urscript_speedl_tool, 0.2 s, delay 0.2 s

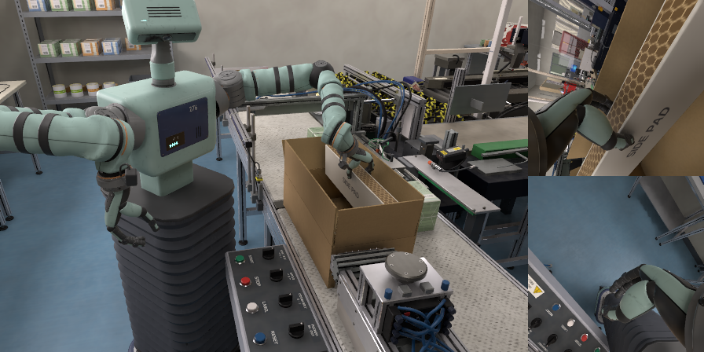R -228 445 621, 61 76 20, -72 65 -24, 24, tips 12 21 104, 18 58 105, 3 58 105. L 296 554 1090, -2 94 34, -97 6 -22, 39, tips 13 -12 104, 18 -63 105, 3 -64 105. Base. Camera 780, 0 46 89, 100 0 0

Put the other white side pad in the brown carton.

speedl(in_tool([0.000, 0.000, 0.000, 0.00, 0.00, 0.00]), a=5) # right
rq_move(178) # right
set_thumb([0.000, 0.000, 0.000]) # right
set_index([0.000, 0.000, 0.000]) # right
set_middle([0.000, 0.000, 0.000]) # right
speedl(in_tool([0.038, 0.001, 0.111, 0.23, -0.01, -0.09]), a=5) # left
rq_move(178) # left
set_thumb([0.000, 0.000, 0.000]) # left
set_index([0.000, 0.000, 0.000]) # left
set_middle([0.000, 0.000, 0.000]) # left
set_base([0.000, 0.000, 0.00])
